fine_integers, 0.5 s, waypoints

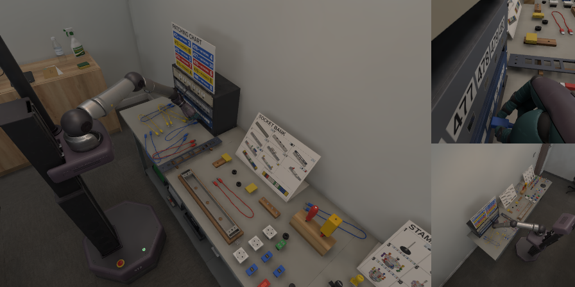R 736 175 855, 58 -3 -82, -7 -100 -2, 0, tips 11 39 123, 15 62 127, 6 45 63, -10 43 56, -22 42 51. Base. Camera 110 -923 1842, 41 58 -70, 83 -56 2
73567,17491,85527,29861,-1180,9524,0,1075,3865,12305,1504,6232,12681,644,4482,6293,-1020,4325,5580,-2210,4212,5075,0,0,0

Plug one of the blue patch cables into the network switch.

70119,17052,88129,29976,-687,9548,1527,1461,2520,12408,1517,6776,12593,645,4377,7033,-1016,4189,6126,-2218,4086,5398,25,7,2
